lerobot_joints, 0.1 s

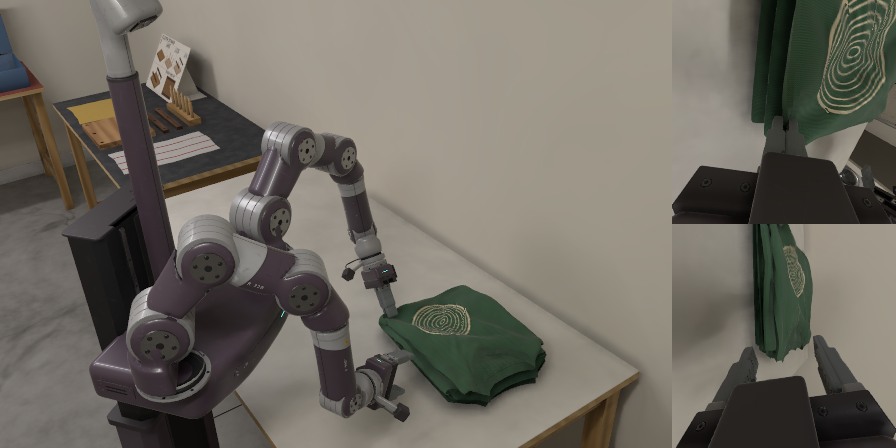R joints -30 37 72 68 -43 -62 -86, 374 146 144, 29 86 -42, 16 39 91, 70. L joints 72 42 63 62 53 41 -71, 264 440 64, 43 -36 -83, 63 -54 56, 5. Torso joints 839. Base. Camera 664 -891 1137, -32 80 -50, 94 34 -6
{"right_j1.pos": -29.6, "right_j2.pos": 36.8, "right_j3.pos": 71.6, "right_j4.pos": 68.1, "right_j5.pos": -43.2, "right_j6.pos": -62.4, "right_j7.pos": -85.8, "right_grip.pos": 75, "left_j1.pos": 71.9, "left_j2.pos": 42.4, "left_j3.pos": 62.6, "left_j4.pos": 61.6, "left_j5.pos": 52.5, "left_j6.pos": 40.8, "left_j7.pos": -71.4, "left_grip.pos": 5, "t1.pos": 839.4, "forward.pos": 0.0, "left.pos": 0.0, "turn_left.pos": 0.0}

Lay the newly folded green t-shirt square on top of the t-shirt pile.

{"right_j1.pos": -29.6, "right_j2.pos": 36.7, "right_j3.pos": 71.6, "right_j4.pos": 68.1, "right_j5.pos": -43.2, "right_j6.pos": -62.4, "right_j7.pos": -85.8, "right_grip.pos": 75, "left_j1.pos": 71.8, "left_j2.pos": 42.7, "left_j3.pos": 62.4, "left_j4.pos": 61.4, "left_j5.pos": 52.5, "left_j6.pos": 40.8, "left_j7.pos": -71.2, "left_grip.pos": 21, "t1.pos": 839.4, "forward.pos": 0.0, "left.pos": 0.0, "turn_left.pos": 0.0}
